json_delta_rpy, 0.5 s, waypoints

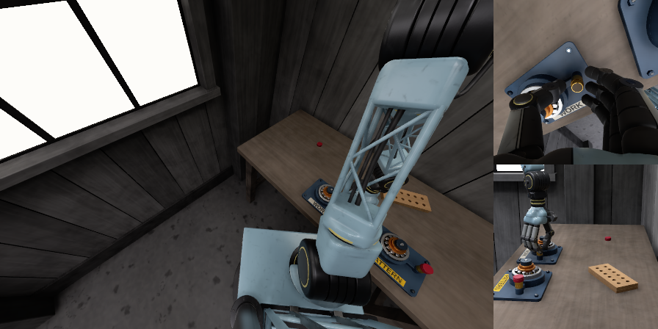R 360 -254 931, 0 0 -100, -99 -14 0, 35, tips 0 -30 176, 30 24 178, 0 29 178, -30 24 178. Base. Camera 13 208 1689, 58 5 -81, 9 -100 0

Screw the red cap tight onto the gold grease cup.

{"arm": {"position": {"x": -0.2, "y": 1.7, "z": 0.0}, "rotation": {"roll": -0.1, "pitch": 0.0, "yaw": -0.1}, "grip": 0.22, "thumb": {"thumb_x": 0.0, "thumb_y": -0.1, "thumb_z": 0.0}, "index": {"index_x": 0.0, "index_y": 3.7, "index_z": 0.4}, "middle": {"middle_x": 0.0, "middle_y": -0.6, "middle_z": 0.0}, "ring": {"ring_x": 0.0, "ring_y": 4.1, "ring_z": 0.6}}, "base": {"forward": 0.1, "left": 0.0, "turn_left": 0.1}}
